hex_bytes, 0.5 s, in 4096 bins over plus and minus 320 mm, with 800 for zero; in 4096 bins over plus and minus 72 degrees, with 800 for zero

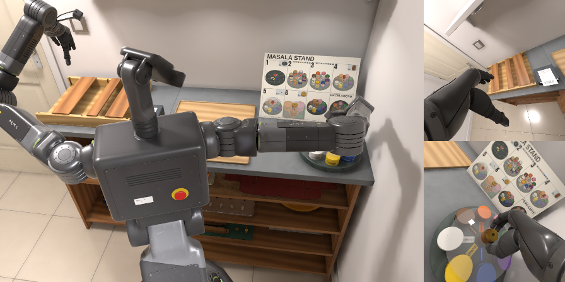R 449 949 1101, 0 100 0, -14 0 99, 38, tips 15 20 124, 24 73 125, 6 73 125, -10 40 66, -21 39 59. L -538 587 1168, 0 100 1, 18 1 -98, 96, tips 15 12 123, 21 -106 124, 4 -106 125, -13 -107 122, -28 -104 102. Base. Camera 1053, -3 66 75, 100 5 0

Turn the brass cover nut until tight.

80780A7F97FF8057B29B98008008008008008008008008008008008008008008007FF7FD801800800800000800800800800800800800800800800800800800800800800800800
